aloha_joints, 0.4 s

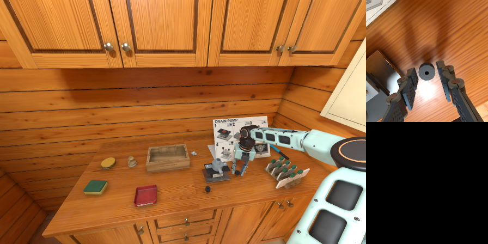R joints 58 57 63 94 -55 65 29, 534 -163 47, 0 0 -100, -17 -99 0, 36. Torso joints 398. Base. Camera 11 140 662, 88 5 -48, 6 -100 0
[1.016, 0.992, 1.098, 1.644, -0.964, 1.142, 0.514, 0.26, 0.398, 0.000, 0.000, 0.000]

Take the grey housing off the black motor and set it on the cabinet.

[1.122, 0.854, 1.225, 1.742, -0.917, 1.096, 0.521, 0.36, 0.398, 0.000, 0.000, 0.000]
